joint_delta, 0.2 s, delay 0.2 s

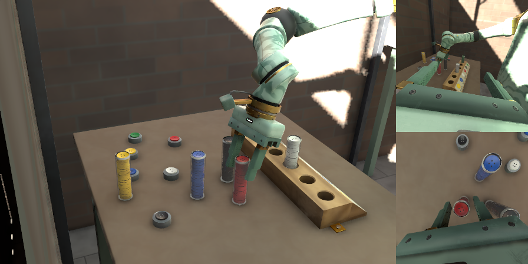R joints 70 40 -79 97 -152 89 27, 543 -186 88, 34 4 -94, 11 -99 0, 52. L joints 0 50 -5 133 -76 59 -85, 333 126 269, 14 -99 -7, -99 -13 -10, 110. Torso joints 360. Base. Camera 988 420 562, -43 -77 -46, -88 48 2

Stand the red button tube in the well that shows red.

R493494500486497488500500
